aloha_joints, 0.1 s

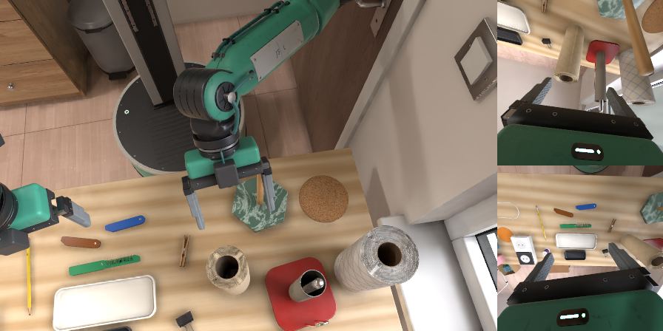R joints 71 38 -71 88 -106 95 -134, 653 -232 300, 0 0 -100, 0 100 0, 110. L joints 50 19 -59 92 22 -79 52, 712 56 256, 62 -6 -78, 9 100 0, 110. Torso joints 803. Camera 877 32 852, -37 11 -92, 34 94 -2
[0.877, 0.338, -1.032, 1.611, 0.380, -1.384, 0.904, 1.00, 1.232, 0.671, -1.244, 1.533, -1.842, 1.667, -2.336, 1.00, 0.803]

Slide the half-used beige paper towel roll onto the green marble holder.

[0.843, 0.286, -1.072, 1.555, 0.240, -1.277, 0.948, 1.00, 1.232, 0.670, -1.244, 1.532, -1.841, 1.667, -2.336, 1.00, 0.803]
